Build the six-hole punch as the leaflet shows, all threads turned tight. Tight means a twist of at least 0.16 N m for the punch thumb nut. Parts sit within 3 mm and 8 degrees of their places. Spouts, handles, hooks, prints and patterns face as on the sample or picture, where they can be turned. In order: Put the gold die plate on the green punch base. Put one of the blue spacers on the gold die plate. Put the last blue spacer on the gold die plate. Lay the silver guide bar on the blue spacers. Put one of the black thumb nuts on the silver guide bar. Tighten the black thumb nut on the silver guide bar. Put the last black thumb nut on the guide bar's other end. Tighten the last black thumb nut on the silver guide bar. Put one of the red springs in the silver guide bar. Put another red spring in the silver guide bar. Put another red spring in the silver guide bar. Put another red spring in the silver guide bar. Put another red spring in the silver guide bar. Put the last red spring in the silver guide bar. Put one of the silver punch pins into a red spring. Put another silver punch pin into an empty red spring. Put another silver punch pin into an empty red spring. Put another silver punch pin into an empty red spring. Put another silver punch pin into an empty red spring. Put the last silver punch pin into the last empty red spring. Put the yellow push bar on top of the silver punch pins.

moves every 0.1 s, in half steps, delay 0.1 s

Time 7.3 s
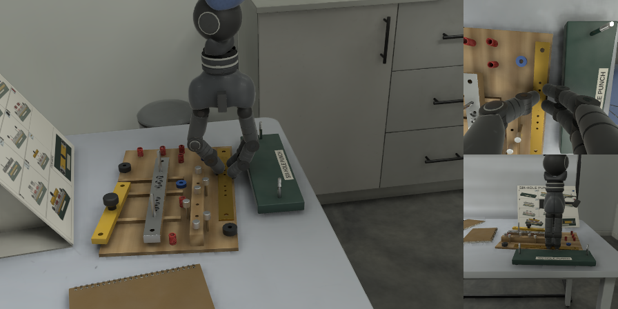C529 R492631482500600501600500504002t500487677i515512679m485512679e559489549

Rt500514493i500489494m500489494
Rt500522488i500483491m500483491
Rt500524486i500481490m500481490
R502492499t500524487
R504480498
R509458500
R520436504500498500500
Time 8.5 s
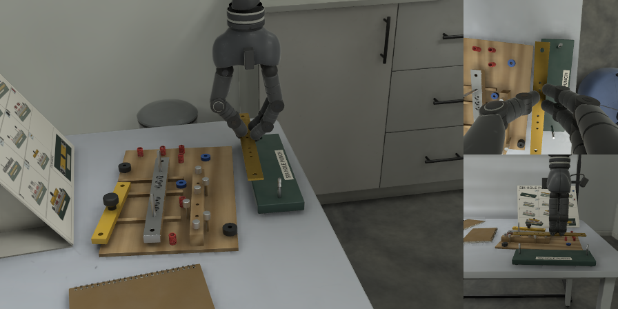C529 R504614486499600501600501509002t500487677i515512679m485512679e570475558

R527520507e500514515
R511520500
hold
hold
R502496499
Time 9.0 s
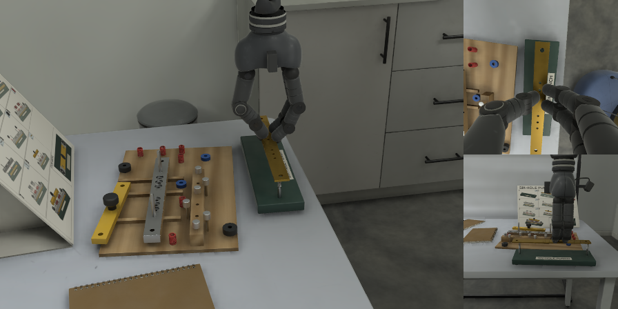C529 R511617488501600501599499511002t500487677i515512679m485512679e571476562

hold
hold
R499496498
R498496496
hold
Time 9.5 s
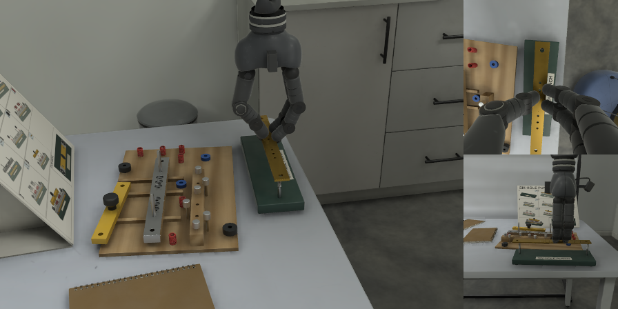C529 R511617488501600501599499511002t500487677i515512679m485512679e571476562

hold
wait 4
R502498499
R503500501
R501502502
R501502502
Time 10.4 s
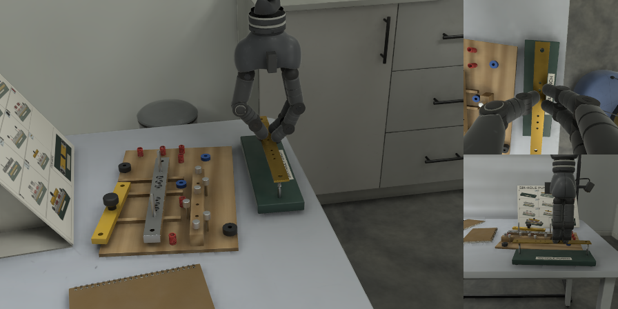C529 R511618488501600501599499511002t500487677i515512679m485512679e571477562

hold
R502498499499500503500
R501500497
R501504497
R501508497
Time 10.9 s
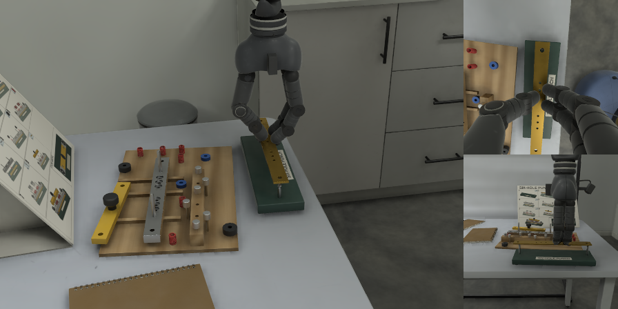C529 R511619489499600500599501511002t500487677i515512679m485512679e571477563

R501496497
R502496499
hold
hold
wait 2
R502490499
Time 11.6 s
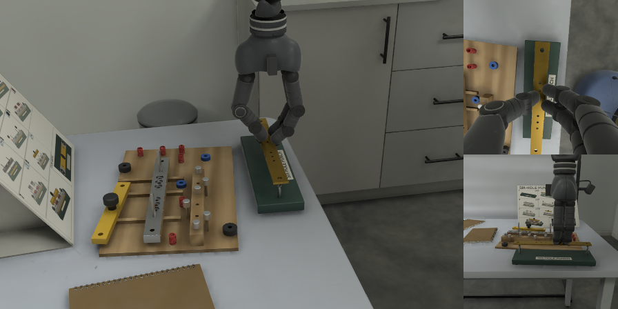C529 R511619489500600500599500511002t500487677i515512679m485512679e571478563

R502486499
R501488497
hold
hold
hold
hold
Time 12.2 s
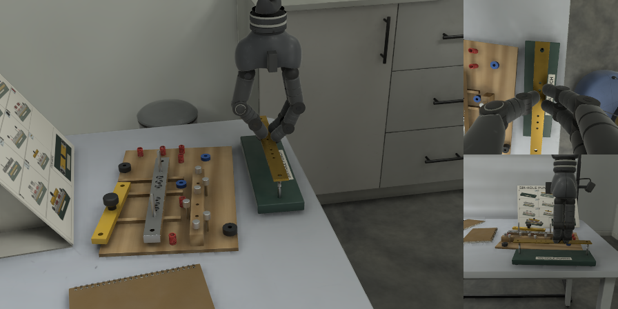C529 R511617489500600500599500511002t500487677i515512679m485512679e572477563

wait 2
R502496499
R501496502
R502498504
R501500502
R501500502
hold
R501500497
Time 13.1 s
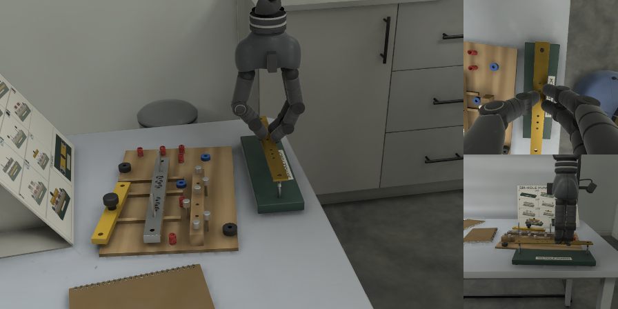C529 R511618490500600500599500511002t500487677i515512679m485512679e572477564

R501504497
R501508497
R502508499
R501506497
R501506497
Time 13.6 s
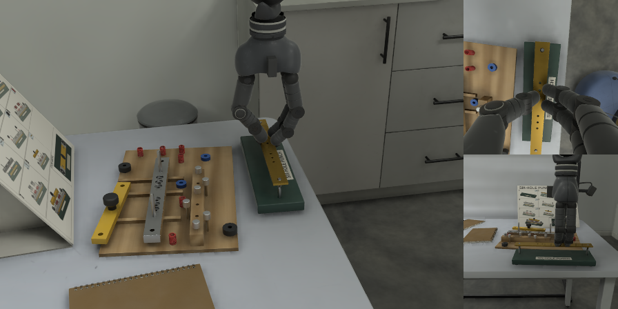C529 R511620490500600500599500511002t500487677i515512679m485512679e571479564

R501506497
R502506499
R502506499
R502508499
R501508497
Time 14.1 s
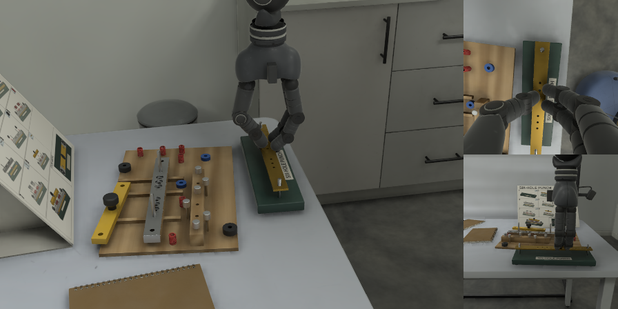C529 R511623490500600500599500511002t500487677i515512679m485512679e570481564

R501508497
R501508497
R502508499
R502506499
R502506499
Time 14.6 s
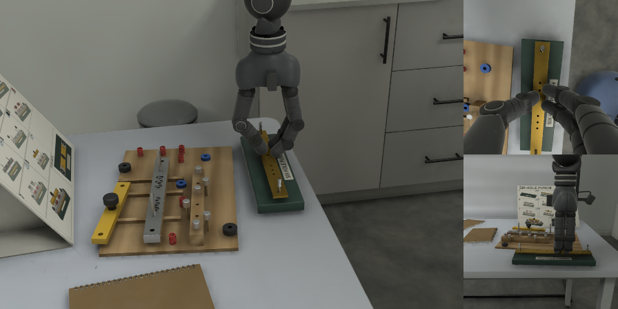C529 R511626490500600500599500511002t500487677i515512679m485512679e569483564

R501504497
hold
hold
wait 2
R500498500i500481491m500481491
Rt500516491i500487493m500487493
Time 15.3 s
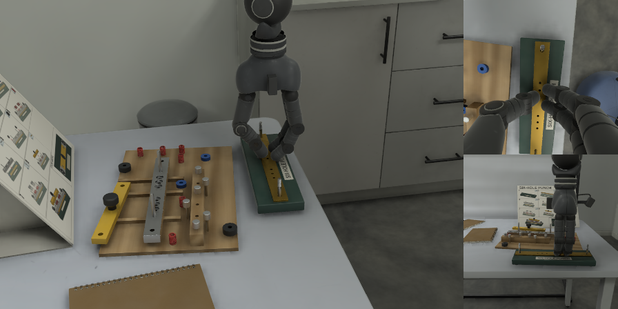C529 R511628490500600500599500511002t500487677i515512679m485512679e568484564

R502496499t500503496i500499497m500499497
Rt500493499i500507499m500507499
R501496497t500492500i500509500m500509500
Rt500491501
Rt500496501i500504501m500504501
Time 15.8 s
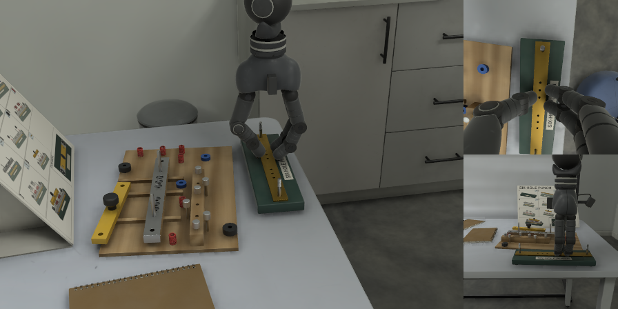C529 R511628490500600500599500511014t500481676i515518677m485518678e568484564

hold
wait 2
R501494497e499496494
R501488497
R501480497
R502472499
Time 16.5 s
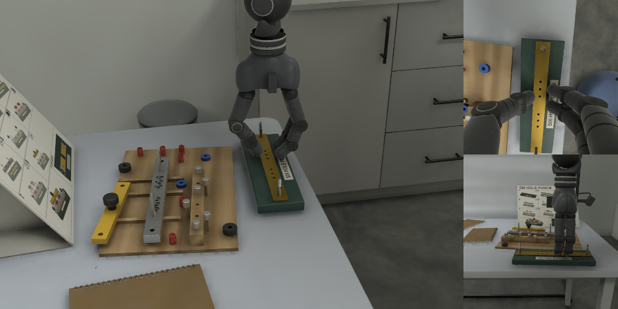C529 R511626490499600500599501511019t500479677i515520678m485520678e569483563

R502470499
R502472499
R501480497
R501488497
R501494497
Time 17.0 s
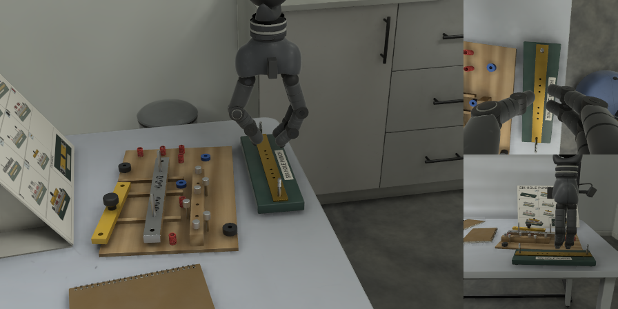C529 R511620490499600500599501511019t500479677i515520678m485520678e571479564

hold
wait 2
Rt500490504i500510503m500510503
Rt500470507i500532506m500530506
Rt500449505i500553504m500556504
Rt500444498i500555498m500559497
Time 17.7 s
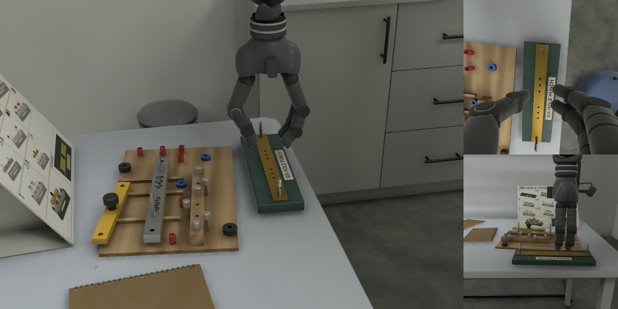C529 R511620490500600500599500511054t500461682i515538683m485537683e571479564

Rt500456494i500539495m500542494
Rt500476494i500524494m500522494
Rt500489496
hold
R501496497t500503499i500497499m500497499
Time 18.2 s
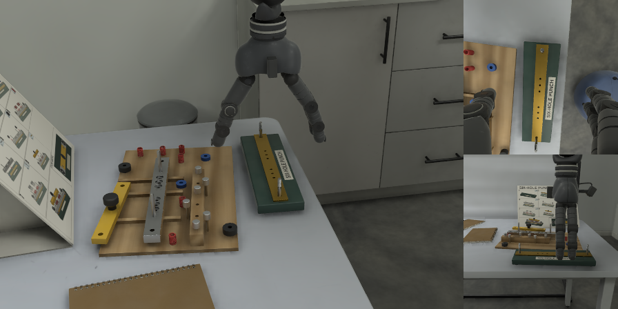C529 R511620490500600500599500511152t500409677i515590679m485590679e571479564

R497484499t500512500i500489500m500488500
R493470499i500489500
R483466501t500510499i500489499m500489499
R471472504t500507499i500489499m500490499
R463486506502498499500t500506500i500489500m500489500e490498483
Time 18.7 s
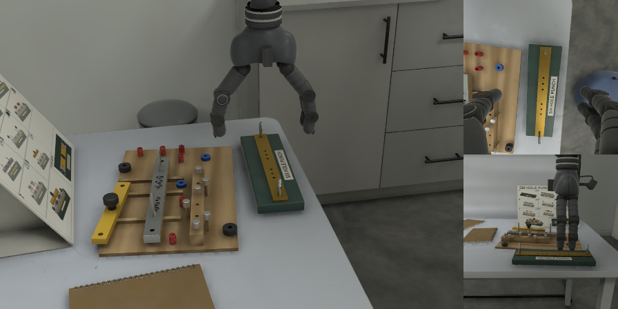C529 R508615490499600500599501511132t500422677i515576678m485576678e572477564

R459498505t500506500i500488500m500488500e485506481
R459504505t500507500i500487500m500488500e484512483
R460508505t500507500i500488500m500488500e483516486
R460510505t500508500i500488500m500488500e483516486
R459512505t500508500i500488500m500488500e482518484
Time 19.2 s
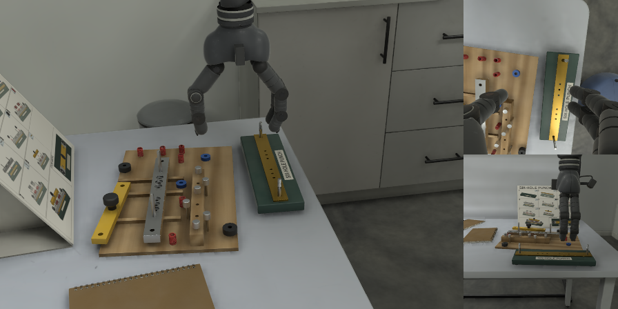C529 R497616492500600501599500512104t500432677i515558678m485559678e569477559

R459512505t500509500i500488497m500488498
R460514505t500509500i500488492m500488492
R464518503t500510500i500487486m500488487
R469524503t500510500i500488485m500488484
R473530503499498503500t500510498i500489490m500489489e480544500
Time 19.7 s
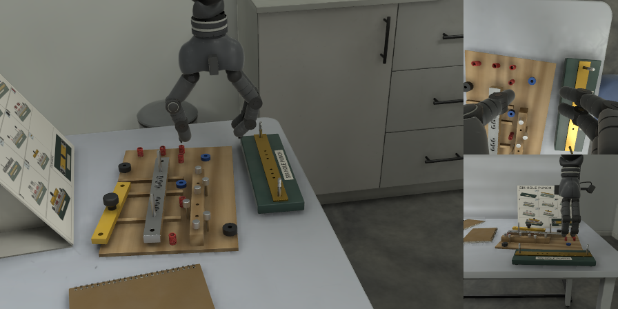C529 R487620494500600501599500512071t500445677i515538668m485539668e564482555

R479534503t500511490i500490495m500490494e479560512
R488532503t500512486i500491499m500490499e483552510
R496524500t500512484i500489499m500489499
R499512498t500511490i500495500m500495500
Rt500509495i500495500m500495500
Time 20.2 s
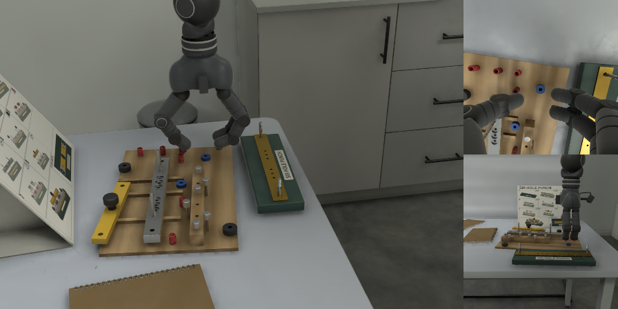C529 R482629495500600500599500513037t500464661i515523660m485523660e561492556

Rt500507499m500497500
Rt500505500
Rt500506500
Rt500507500
hold
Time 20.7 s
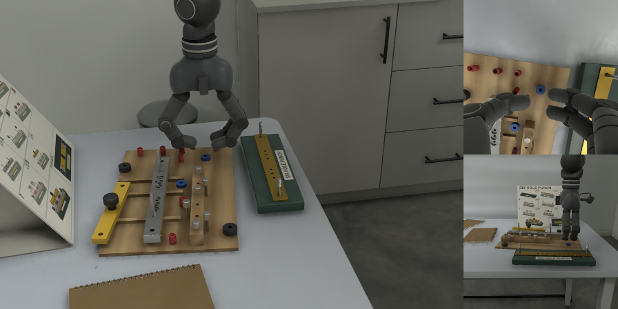C529 R482629495499600500599501513023t500474659i515520660m485520660e560492556

Rt500501499i500498499m500498499
Rt500502500i500499500m500500501
Rt500502499i500497499m500498499
Rt500506497i500495498m500495498
Rt500501500i500501500m500501500
Rm500502501
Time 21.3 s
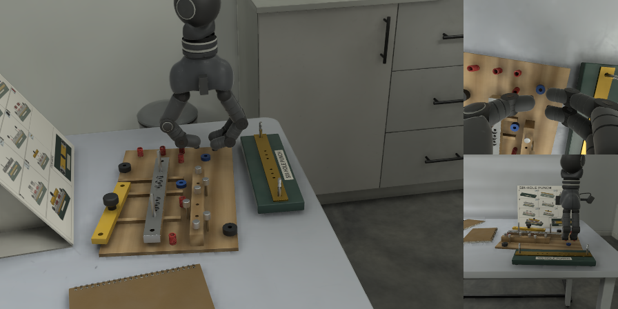C529 R482629495499600500599501513013t500481657i515516659m485516659e560492556

hold
R501500497
R502508499
R500518500
R500522500
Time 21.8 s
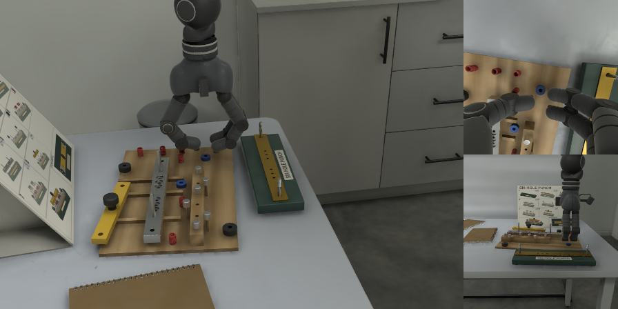C529 R482630495499600500599501513017t500480658i515519660m485519660e560493556

R501522497502500499500
R501516497
R501514497
R504514500499500498500t500499501
R504512500
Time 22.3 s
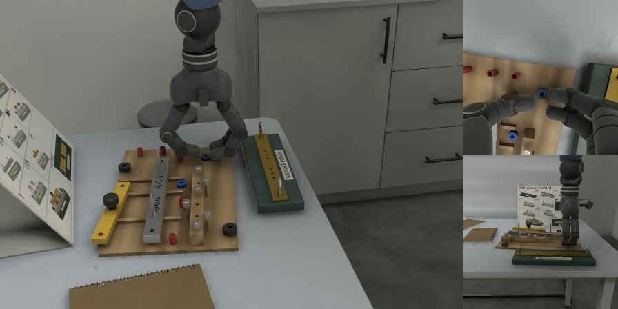C529 R482634495498600501599502513016t500480657i515519660m485519660e559496556

Rt500499502
hold
hold
Rt500498503
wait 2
R504502500
R504492500502496495500
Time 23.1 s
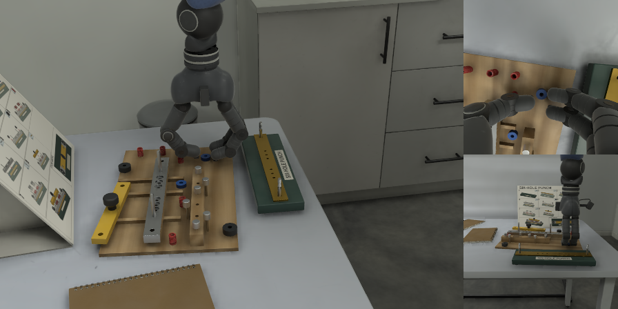C529 R482634495498600500599502513017t500479658i515519660m485519660e559496557

R504488498502484495500
R503486497501472497500
R504486498499468498500t500501499
R504488498500468500500e499498498
R502490499500468500500e498512505
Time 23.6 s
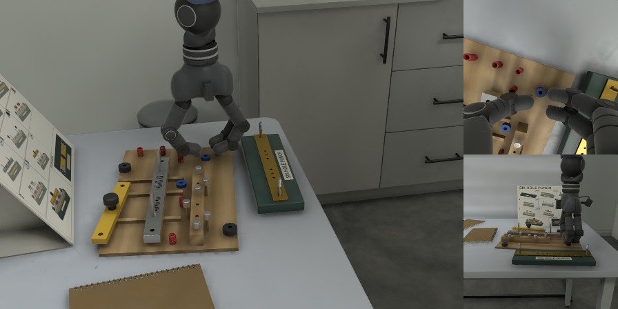C529 R483632496500600500595500532018t500478660i515519660m485519660e560493555

R502490499500468500500t500501499e497510503
R502490499500468500500
R504490498500472500500
R504494498500482500500
hold
